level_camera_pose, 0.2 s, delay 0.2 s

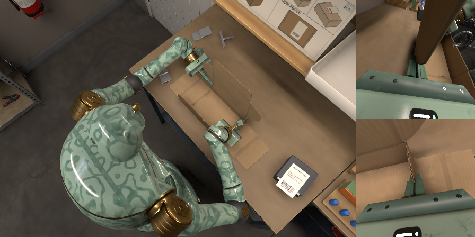R 117 1199 384, 46 80 38, 64 0 -77, 3. L 16 1151 606, 60 38 -71, -76 -1 -65, 3. Base. Camera 1225, -11 93 35, 99 12 0
R529800346546580538564500423003 L504788401560538429424499435003 B500500500

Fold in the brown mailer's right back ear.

R529802346547580538563499423000 L504788401560539430424500435024
